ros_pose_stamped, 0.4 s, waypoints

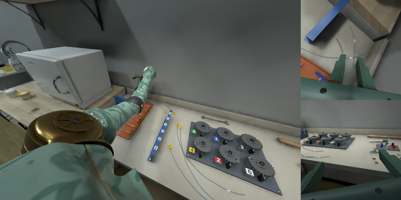R 376 -420 126, 71 70 -7, 70 -69 19, 110. L 462 690 115, -29 53 -80, 62 74 26, 22. Base. Head 52 36. Camera 124 69 529, 50 64 -59, 79 -62 0
right_pose: {position: {x: 0.3761, y: -0.4197, z: 0.1257}, orientation: {x: -0.647, y: -0.342, z: -0.653, w: 0.196}}
right_gripper: {position: 0.1100}
left_pose: {position: {x: 0.4622, y: 0.6902, z: 0.1152}, orientation: {x: -0.288, y: -0.904, z: -0.219, w: 0.229}}
left_gripper: {position: 0.0221}
base: {forward: 0.0000, left: 0.0000, turn_left: 0.000}
head: {pan: 0.906, tilt: 0.628}

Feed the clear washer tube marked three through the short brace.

right_pose: {position: {x: 0.3760, y: -0.4192, z: 0.0917}, orientation: {x: -0.649, y: -0.340, z: -0.651, w: 0.199}}
left_pose: {position: {x: 0.4621, y: 0.6907, z: 0.0813}, orientation: {x: -0.287, y: -0.903, z: -0.221, w: 0.230}}
base: {forward: 0.0000, left: -0.0001, turn_left: 0.000}
